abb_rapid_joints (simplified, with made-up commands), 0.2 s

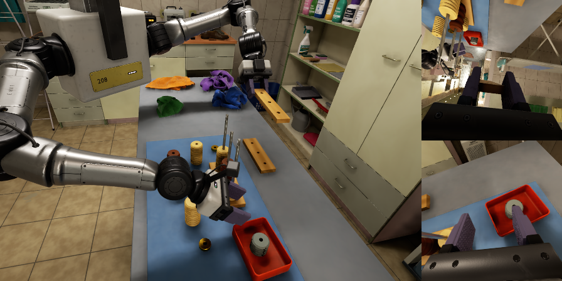R joints 82 33 -97 79 -110 19 18, 721 -100 119, 65 57 -50, 66 -75 0, 62. L joints 124 55 -125 116 85 -31 -154, 560 209 257, 57 -47 -67, 64 77 0, 35. Torso joints 407. Camera 878 -426 553, -50 64 -58, 76 65 5
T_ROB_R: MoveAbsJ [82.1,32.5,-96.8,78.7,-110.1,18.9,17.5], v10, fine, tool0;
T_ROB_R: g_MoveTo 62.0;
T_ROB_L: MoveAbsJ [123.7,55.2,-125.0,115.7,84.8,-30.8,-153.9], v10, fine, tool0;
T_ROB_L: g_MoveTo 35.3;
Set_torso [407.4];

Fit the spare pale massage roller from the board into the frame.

T_ROB_R: MoveAbsJ [79.9,38.9,-92.9,92.3,-121.1,23.2,26.5], v300, fine, tool0;
T_ROB_L: MoveAbsJ [123.7,55.2,-125.0,115.7,84.6,-30.8,-153.8], v10, fine, tool0;
T_ROB_L: g_MoveTo 0.2;
